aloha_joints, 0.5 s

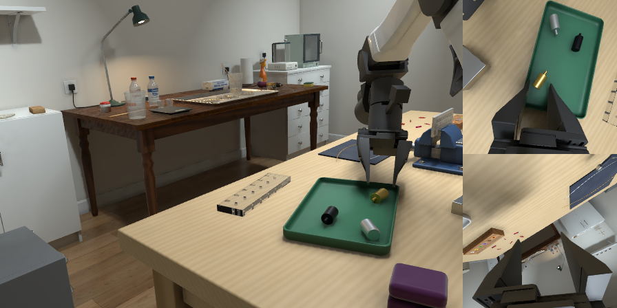R joints -10 -41 141 36 79 14, 296 -300 967, 70 6 -71, 23 93 30, 75. L joints 42 36 89 84 104 -22, 290 168 888, -20 49 -85, 92 38 1, 36. Camera 42 768 1115, 68 -68 -27, -72 -69 -5
[0.732, 0.635, 1.558, 1.464, 1.807, -0.379, 0.49, -0.180, -0.719, 2.466, 0.633, 1.385, 0.252, 1.00]

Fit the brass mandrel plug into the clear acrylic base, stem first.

[0.721, 0.664, 1.603, 1.402, 1.805, -0.375, 0.49, -0.180, -0.719, 2.466, 0.633, 1.385, 0.252, 1.00]
